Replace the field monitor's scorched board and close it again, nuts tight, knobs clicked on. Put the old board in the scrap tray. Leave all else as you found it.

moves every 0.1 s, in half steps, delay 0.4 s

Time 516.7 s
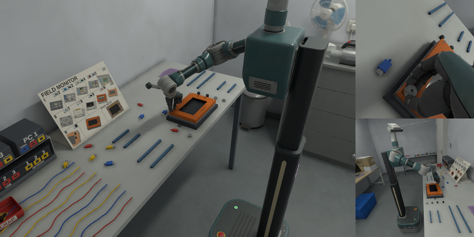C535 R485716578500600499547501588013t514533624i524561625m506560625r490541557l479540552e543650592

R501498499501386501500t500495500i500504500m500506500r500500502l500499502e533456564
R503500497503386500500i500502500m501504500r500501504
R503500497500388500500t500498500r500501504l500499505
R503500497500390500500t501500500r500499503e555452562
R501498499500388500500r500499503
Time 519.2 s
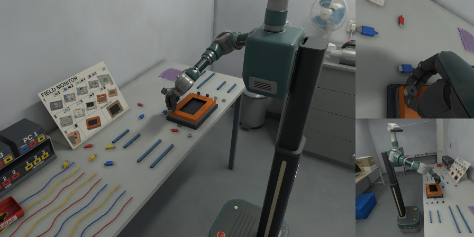C535 R485715579500600499478501598013t515533624i524561625m506561624r490540558l479540553e551643606

R501498499t500499500i500501500m500501500l500499501
R503500497500476500500t500499500i500502500m500502500
R503500497500410500500t501498500i500502500m500502500e520474549
R503498497501388501500t500497500i500502500m500503500
R501498499501386501500i500503500
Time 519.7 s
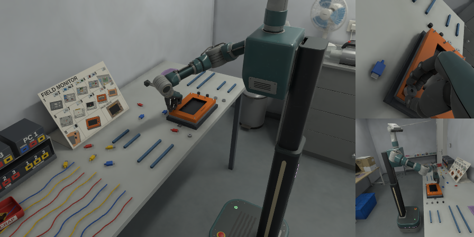C535 R485715578500600499562501578015t514531624i524562626m506562625r490540558l479540552e542651591

R501500499501388499500t500498500r500500501l500500501e543454565
R503500497501388499500m500501500r500500503
R503498497500388500500t501499500r500500504l500501504e553448563
R503498497500388500500r500499503
R501498499500388500500r500500502l500500503e556446552
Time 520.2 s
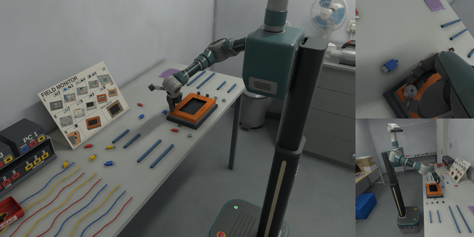C535 R485715579500600500476500597022t514528624i524566626m506566625r490540559l478539553e551642606

R501500499500388500500t500504500i499493499m500496500r500501504l501499503
R500498500497388500500e527434530
R500498500499412501500t500504500i500494500m501498500
R500498500499456501500t500504500i500499500m501502500
Rt500501500i500500499
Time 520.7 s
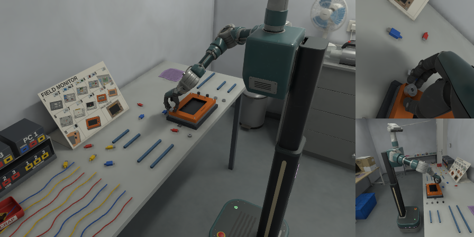C535 R485715579500600501404500529022t515528624i524565626m506565625r490540564l478539558e564628620

Rt500505498i499495498m500496499r500500499
Rt501511496i498491497m499492497r500500497l500500498
R500498497500526500500t502516495i498488497m499490497l501500497
R498498496500568500500t502512496i498490497m499493497r500500497e503548491
R498498496500600500500t502510497i499492498m500496499r499500497l501501497
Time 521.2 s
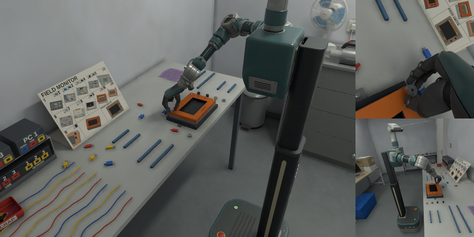C535 R485715579499600501401499489017t515532624i524564626m507565625r490541566l479539559e565621622

R498498496501612501500t502511496i499491497e465560464
R500498497501614501500t502514496m500495498r500500497l500500498
R498498496500614500500t502516495i498490497m500493497l500500498e441550445
R500498497500614500500r500501497l500500498
R499498499501614499500m500494498l500501498e442546433
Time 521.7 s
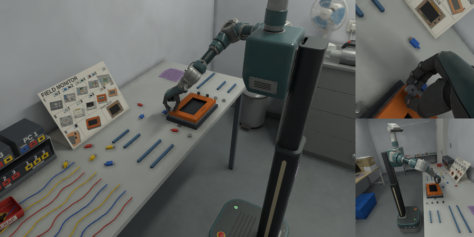C535 R485715579500600500409500540014t515533624i524562625m506562625r490541561l479540555e562632618

R499498499501614499500r500501498
R500498497501612499500t502511497i498494498m500497499r500501498l500501499e455538431
R500498497500612500500t502505499i499497499m500498499r500500499
R500498497500612500500t501500500i501500500m500499500r500500501l500499501e464526436
R503498497500564500500t501499500i500501500m500500499l500499501
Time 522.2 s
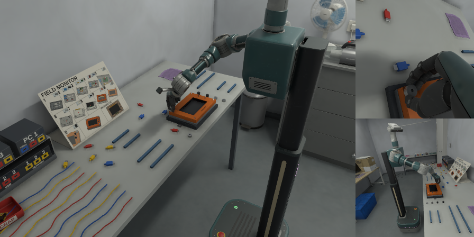C535 R485716578500600499499501600013t514533624i524561625m506562625r490541558l479540552e549645602

R503498497500476500500t501499500i500502500m500500499r500500501
R501498499501410501500t500498500i500503500m500501499e520472549
R503500497503388500500t500497500i500503500m500502500
R501500499501386499500
R501500499500388500500i500503500r500500502l501500502e543456568
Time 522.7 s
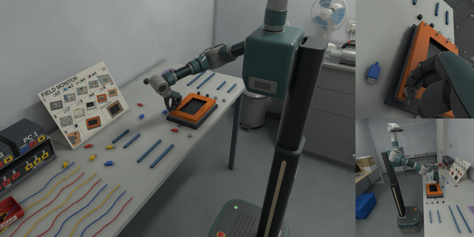C535 R485715578500600499561501579017t514531624i525562626m507564625r490541558l478540553e543650592

R501498499500388500500t501499500m500501500l501499504
R503498497500388500500t501499500i499501500r500497504l500499503e555448565
R503498497500388500500r500498504
R503498497500388500500l500500502e556446552
R501498499500388500500t500504501i500494500m500496501r499501504l501500504
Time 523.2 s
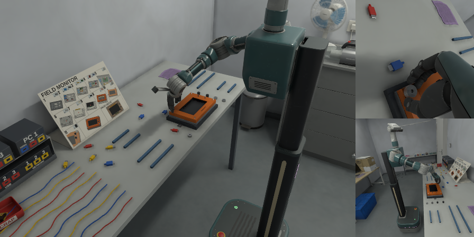C535 R485716579500600500457500590023t514528624i525567626m507566625r490541560l479540555e553639609

R500498500499388501500e525434529
R500498500499412501500t500505500i500494500m500495500r500501502
R500498500499456501500t500506499i500500499m500501499
Rt500506499
Rt500504499i499495499m500497499
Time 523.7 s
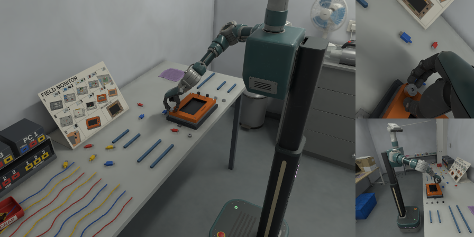C535 R485715579500600501402500519020t515529625i524564626m507564626r490540565l479539559e565625621

Rt501509497i499491498m499491498r500500498l500500498
R498498496500524500500t502515494i498488497m499488496r500500497
R498500496500568500500t502512496i499492498m500492497r500500497l501500497e505554491
R500498497500602500500t502513496m500495498r500500497
R500498497500614500500t504515496m500494498r500500497l501501497e465560464
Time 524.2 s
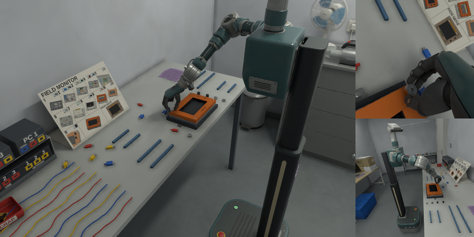C535 R485715579499600501401499490015t515533625i524563626m507563625r490540566l479539560e565620622

R498498496500614500500t504516495i498492498m500493497r500500497
R497498497500614500500t506518494i498491497m500491496r500500497l500500498e440550444
R499498499501614499500r500500497l500500498
R500498497501614499500t509518494l500500498e442546433
R500498497501614499500t510518494r500501498l500501498
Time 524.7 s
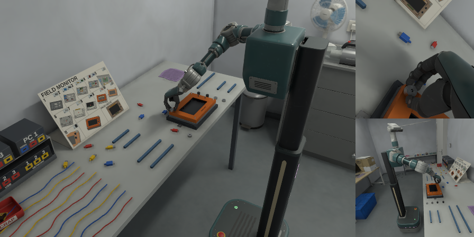C535 R485715579500600500425500566012t511533624i525560625m506561625r490540561l479540555e560635615

R500498497500614500500e455540431
R497498497500614500500t513517494i497492497r499501499l500501499
R497498497500614500500e462526435
R499498499500590500500t517517495i497491497m499493497r499501499l500501499
R500498497501546499500
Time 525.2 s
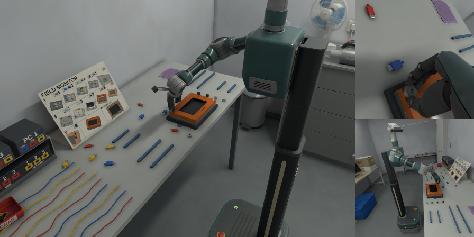C535 R486716579500600499508501600010t508535623i525560625m507560625r491541558l479540552e547647599

Ri497489496r500501499
Ri497487496m500498500r500502499
hold
Rt508508498i498493498m499500500r500501500
Rt500501500i500500499m500500499r500499500
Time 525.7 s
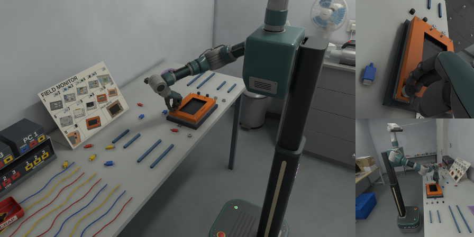C535 R486716577501600499571500570006t509537623i525562626m506555623r490542556l478542551e542652588

Rt500499500i500501500m500501500
Rt501498500i500502500m501502500r500499500
Rt502498500i500502500m500503500
Rt502498500i500503500m500503500
Rt504491500i500506499m500510501r500500503l500499503
Rt505492501i499504500m501513502r500499503
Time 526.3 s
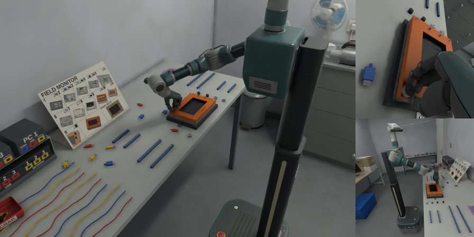C535 R486716578501600499572500570010t507535623i525563626m506556623r490542556l478542551e541652588

Rt505494501i499502500m501513502r500498507l501497504
Rm500503502r500499505l501499505
R500498497r500500504l500500503
Rt501500500m500497500r500500502l500500503
Rr500500502
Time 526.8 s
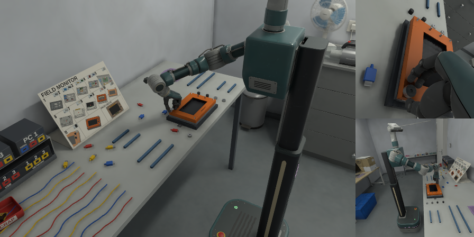C535 R485716578501600499572500570029t514526624i524569626m507571625r490540562l479539555e541651589

Rr500500502
hold
Rl500500501
hold
R501500496
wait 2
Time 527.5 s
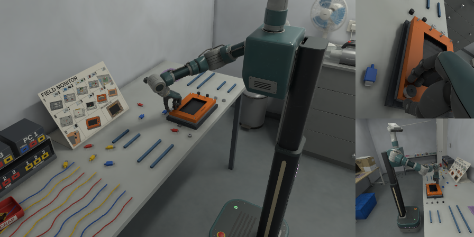C535 R485716578500600499571500570028t515525624i524569626m506569625r490540566l478539560e541651589

hold
R504478493499478501500t500498500i500501500m500502500e501478523
R511460483500454500500e506464541
R523466464501426501500e514470543
R535488442500406500500e520482538
R540498433501398499500e518478536
R541502432501396499500e515474533
R540500433500396500500e515470533
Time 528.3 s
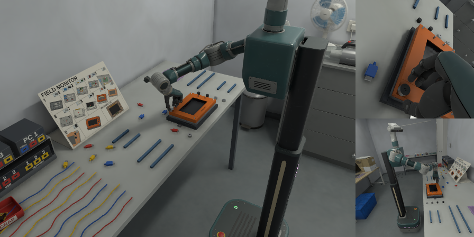C535 R488710573500600499538501592031t515524624i524570626m506570625r490540566l478539560e543646595

R541500432500396500500e514466532
R541500432500396500500e512462531
R539500432501396499500e512464528
R536508438501396499500e515464528
R532518445499396499500e518460530
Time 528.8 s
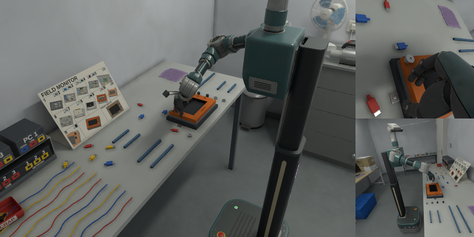C535 R499710556500600501446499584031t515523624i524570626m506571625r490540566l478539560e547639604

R525530458499396499500e519460529
R517540470499398499500e531476531
R509548481500402500500e541498530
R504550490499410501500e530502520
R501536496499440501500e516502509
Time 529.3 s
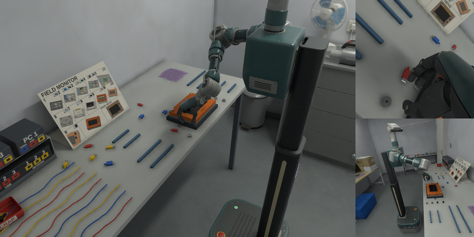C535 R506714543500600501401500514031t515523624i524570626m506571625r490540566l478539560e550629611

R496518499499472501500e509502505
R497508497e506506503
Re504504501
hold
hold
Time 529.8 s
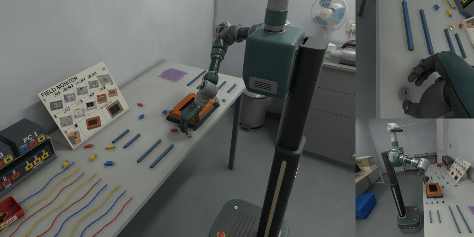C535 R508724541498600501413499450031t515523624i524570626m506571625r490540566l478539560e556629615

hold
hold
R500508497
R500516497
R500518497
R500514497
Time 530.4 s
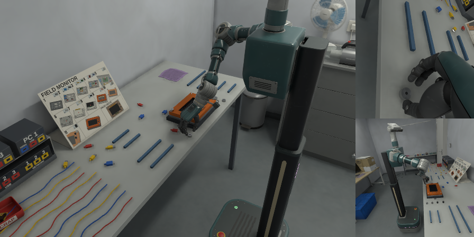C535 R507724541498600501413499451031t515523624i524570626m506571625r490540566l478539560e556630615

R500512497
R501510499
R501506499501500499500
hold
R500500497500500500500
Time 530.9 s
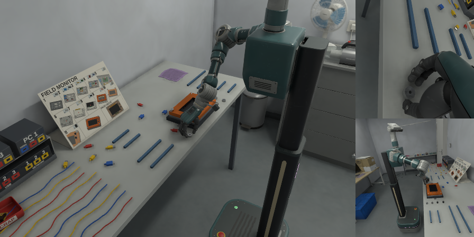C535 R507729540498600501413499451031t515523624i524570626m506571625r490540566l478539560e557633614

Rt500503500i500496500m500497500
Rt500505500i500494500m500495500
Ri500494500m500495500
Rt500504500i500493499m500495500
Rt500504500i500494499m500495500
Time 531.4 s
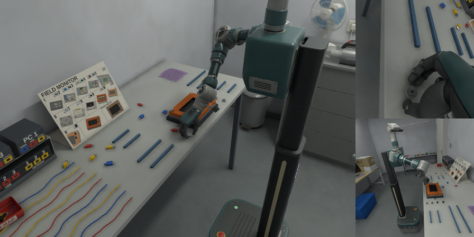C535 R507729540499600501413499451028t515525624i524568626m506569625r490540566l478539560e557634614

Rt500504500i500494500m500495500
Rt500499500i499500500m500495500
Ri499501500m500495500
Rt501505499i499496499m500499499
Rt501513497i499493498m500498498r500500498l501500498
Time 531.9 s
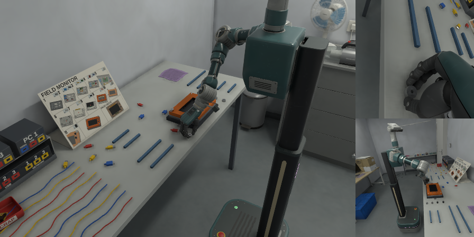C535 R507729540499600501413499451016t515529625i524560626m506561625r490540566l478539560e557634614

Rr500500497
Rt501513497i499493498m499496498r500500497l501501497
Rm499495498r500500497
Rt502513496r500500497l501500498
Ri499492497r500500497l500500498
